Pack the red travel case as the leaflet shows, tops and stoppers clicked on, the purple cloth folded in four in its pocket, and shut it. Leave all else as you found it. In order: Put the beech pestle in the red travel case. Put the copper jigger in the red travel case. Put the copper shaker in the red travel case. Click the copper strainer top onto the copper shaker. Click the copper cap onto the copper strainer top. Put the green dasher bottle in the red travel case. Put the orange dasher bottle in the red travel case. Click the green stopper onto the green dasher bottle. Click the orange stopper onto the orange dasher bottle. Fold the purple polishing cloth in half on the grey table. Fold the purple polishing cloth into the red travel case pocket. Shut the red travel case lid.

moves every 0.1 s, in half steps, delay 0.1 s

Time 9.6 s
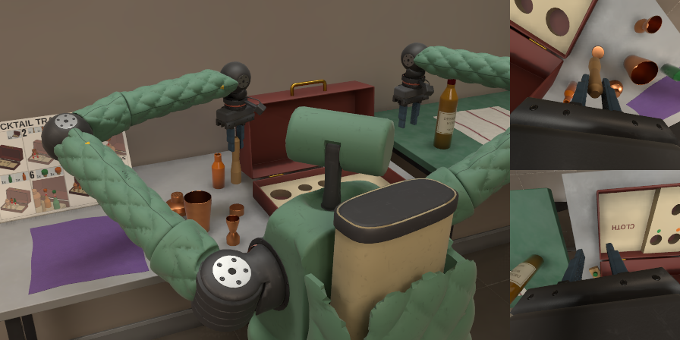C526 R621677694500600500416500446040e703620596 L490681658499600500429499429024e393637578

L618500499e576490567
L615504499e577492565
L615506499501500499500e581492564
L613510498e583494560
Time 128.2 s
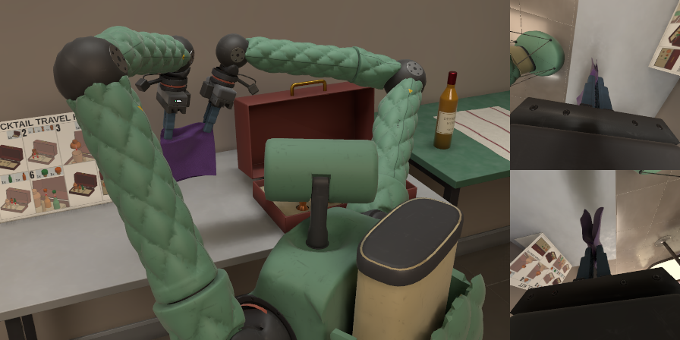C526 R472650620466593485539500408007e610627656 L448651610484599493461500592003e439570490

B458448500
B458447499
B457445499
B455443500
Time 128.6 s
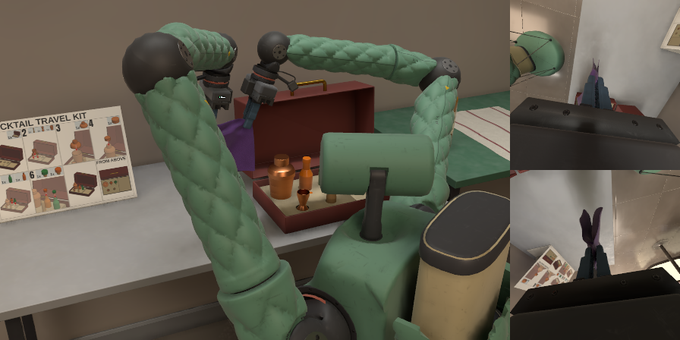C526 R498650627466593485539500408007e636627663 L474651616484599493461500592003e465570496

B453443500
B453443499
B454443499
B455443500
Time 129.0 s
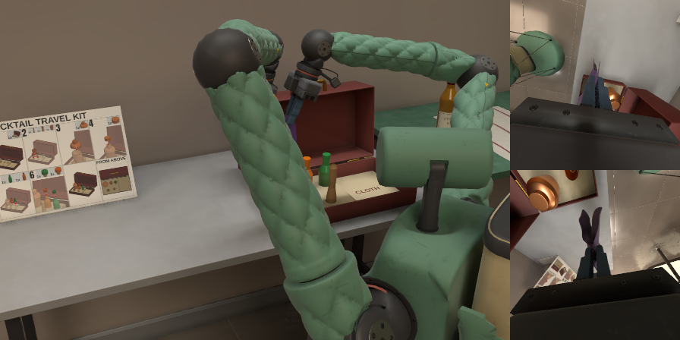C526 R527650634466593485539500408007e665627670 L504651624484599493461500592003e495570504

B455444500
B455445499
B457446499
B459448500
